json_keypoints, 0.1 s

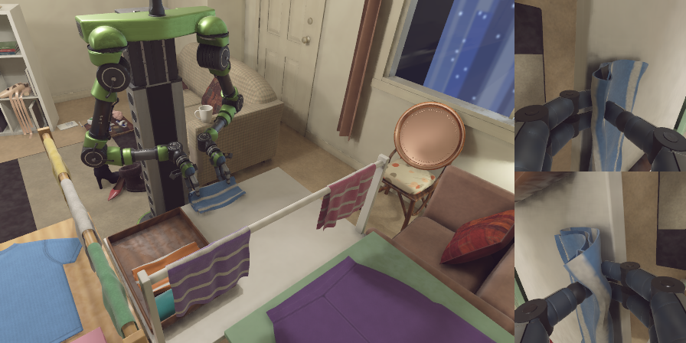R 348 -43 31, 68 0 -73, -73 4 -68, 0, tips 0 -7 142, 12 8 145, -12 9 145. L 348 118 31, 68 0 -73, 73 1 68, 0, tips 0 9 143, 12 -9 145, -12 -8 145. Base. Camera 1385 -536 1004, -63 50 -59, 60 80 5
{"right": {"points": [266.5, -42.6, 119.1, 355.2, -43.3, 37.7, 340.6, -42.5, 24.1], "thumb": [0.0, -7.4, 142.1], "index": [11.5, 8.4, 144.6], "middle": [-11.5, 8.7, 144.8]}, "left": {"points": [267.0, 118.6, 119.6, 355.8, 118.6, 38.3, 340.9, 118.4, 24.6], "thumb": [0.0, 8.8, 143.1], "index": [11.5, -9.1, 144.6], "middle": [-11.5, -8.0, 144.5]}, "base": [0.0, 0.0, 0.000]}

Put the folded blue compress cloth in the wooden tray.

{"right": {"points": [274.9, -42.2, 145.8, 360.6, -42.9, 61.2, 345.4, -42.1, 48.2], "thumb": [0.0, 6.2, 135.2], "index": [11.5, -2.8, 139.4], "middle": [-11.5, -3.3, 139.7]}, "left": {"points": [274.9, 117.9, 145.7, 361.3, 118.1, 61.9, 346.3, 117.8, 48.7], "thumb": [0.0, -6.8, 135.4], "index": [11.5, 1.9, 139.9], "middle": [-11.5, 2.7, 140.0]}, "base": [-0.2, 0.0, 0.000]}
